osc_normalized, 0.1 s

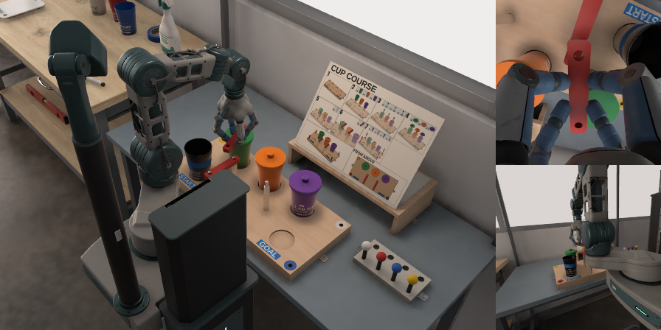R 169 -384 185, 1 -1 -100, 91 -41 1, 33, tips 0 -26 156, 27 0 156, 0 27 156, -26 0 156. Base. Camera -794 437 1226, 55 -49 -68, -67 -74 0

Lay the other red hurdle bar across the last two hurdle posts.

[-0.134, 0.061, 0.006, 0.001, 0.001, -0.080, 0.77, 0.000, 0.000, 0.000, 0.000, 0.000, 0.000, 0.000, 0.000, 0.000, 0.000, 0.000, 0.000, 0.000, 0.000, 0.000]
